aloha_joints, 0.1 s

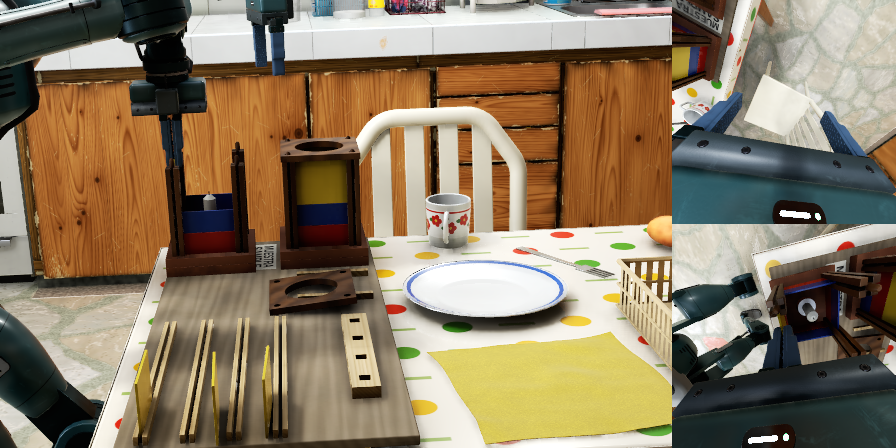R joints 102 -3 -99 96 -79 80 5, 337 103 176, 1 0 -100, 100 3 1, 1. L joints 111 60 -99 87 -80 99 -138, 486 371 279, 1 0 -100, -26 97 0, 110. Torso joints 347. Base. Camera 515 -1469 532, 4 96 -29, 100 -5 -3
[1.944, 1.042, -1.735, 1.512, -1.397, 1.733, -2.409, 1.00, 1.780, -0.053, -1.721, 1.672, -1.382, 1.394, 0.095, 0.01, 0.347, 0.000, 0.000, 0.000]

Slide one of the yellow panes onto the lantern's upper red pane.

[1.944, 1.042, -1.735, 1.511, -1.397, 1.733, -2.409, 1.00, 1.777, -0.050, -1.719, 1.669, -1.376, 1.394, 0.089, 0.12, 0.347, 0.000, 0.000, 0.000]
